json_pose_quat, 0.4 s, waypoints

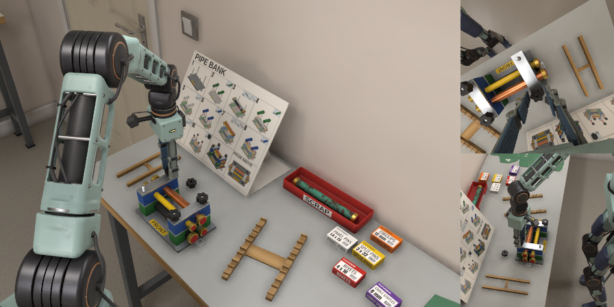R 502 286 124, -1 0 -100, 34 94 -1, 38. Base. Camera -139 -493 974, 59 51 -63, 66 -75 0
{"arm": {"position": [0.502, 0.286, 0.124], "rotation": [0.002, -0.174, -0.985, 0.002], "gripper": 0.038}, "base": [0.000, 0.000, 0.000]}

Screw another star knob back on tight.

{"arm": {"position": [0.501, 0.286, 0.124], "rotation": [0.005, 0.284, -0.959, 0.000]}}
